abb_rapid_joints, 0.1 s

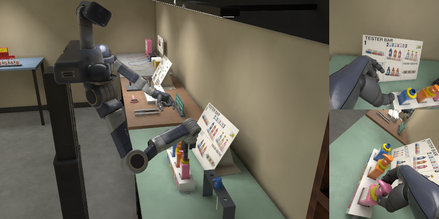R joints 48 37 -70 86 66 -78 -56, 456 -108 1024, -1 0 -100, 19 98 0, 23, tips 14 28 124, 24 66 125, 6 66 125, -10 43 56, -22 42 51. L joints 88 91 -127 105 1 13 132, 443 267 1128, 13 -73 -67, -99 -17 0, 37, tips 15 -11 124, 15 -83 125, 6 -43 74, -10 -41 66, -22 -39 59. Torso joints 792. Base. Camera 126 -1352 1797, 17 91 -38, 98 -18 -1
T_ROB_R: MoveAbsJ [47.7,37.3,-70.0,86.3,65.6,-77.8,-56.0], vmax, fine, tool0;
T_ROB_R: g_MoveTo 23.2;
T_ROB_R: Set_thumb [14.5,27.6,123.7];
T_ROB_R: Set_index [23.9,66.1,125.2];
T_ROB_R: Set_middle [5.6,65.6,124.8];
T_ROB_R: Set_ring [-10.4,42.7,56.0];
T_ROB_R: Set_little [-21.8,42.0,51.0];
T_ROB_L: MoveAbsJ [87.7,90.7,-126.7,104.6,0.9,12.9,132.4], vmax, fine, tool0;
T_ROB_L: g_MoveTo 37.5;
T_ROB_L: Set_thumb [15.2,-10.6,124.0];
T_ROB_L: Set_index [14.6,-82.9,124.9];
T_ROB_L: Set_middle [6.4,-43.3,73.9];
T_ROB_L: Set_ring [-9.7,-40.7,65.6];
T_ROB_L: Set_little [-21.7,-39.3,59.3];
Set_torso [792.3];
Set_base [0.0,0.0,0.0];

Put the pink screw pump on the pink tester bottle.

T_ROB_R: MoveAbsJ [54.4,27.4,-72.1,96.3,47.3,-72.8,-33.9], vmax, fine, tool0;
T_ROB_R: g_MoveTo 8.1;
T_ROB_R: Set_thumb [17.9,54.1,114.2];
T_ROB_R: Set_index [21.9,51.1,120.2];
T_ROB_R: Set_middle [5.6,53.6,119.8];
T_ROB_R: Set_ring [-10.7,43.0,55.7];
T_ROB_R: Set_little [-21.4,42.0,51.0];
T_ROB_L: MoveAbsJ [87.6,90.7,-126.7,104.5,0.9,12.9,132.4], vmax, fine, tool0;
T_ROB_L: Set_thumb [15.2,-10.3,124.0];
T_ROB_L: Set_index [14.6,-83.6,125.0];
T_ROB_L: Set_middle [6.3,-43.3,73.1];
T_ROB_L: Set_ring [-9.7,-40.7,65.3];
T_ROB_L: Set_little [-21.5,-39.3,59.4];
Set_base [0.1,0.0,0.0];
